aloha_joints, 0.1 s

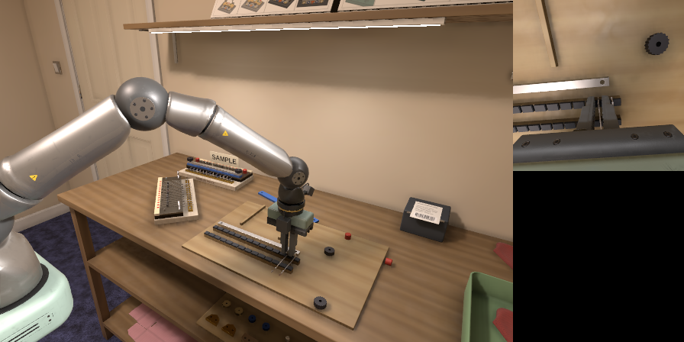R joints 39 53 0 73 0 55 -40, 540 -400 837, 0 0 -100, 2 -100 0, 11. Torso joints 487. Base. Camera -67 -711 1343, 76 52 -38, 57 -82 0
[0.673, 0.918, -0.003, 1.270, 0.004, 0.955, -0.693, 0.10, 0.487, 0.000, 0.000, 0.000]

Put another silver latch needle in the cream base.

[0.673, 0.917, -0.003, 1.271, 0.004, 0.956, -0.693, 0.10, 0.487, 0.000, 0.000, 0.000]
